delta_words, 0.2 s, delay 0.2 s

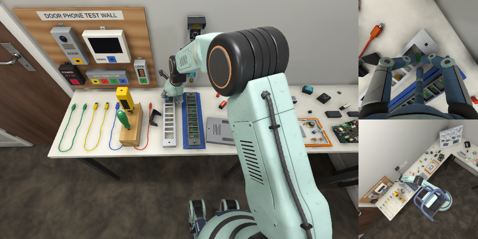R -40 642 522, -17 97 17, 94 12 31, 21, tips 0 -15 143, 12 7 143, -21 17 145. Base. Camera 682, 0 85 52, 100 0 0

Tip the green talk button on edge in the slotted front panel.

R left 2 away 1 tipaway 0 close 15t500502499i496497498m508491496
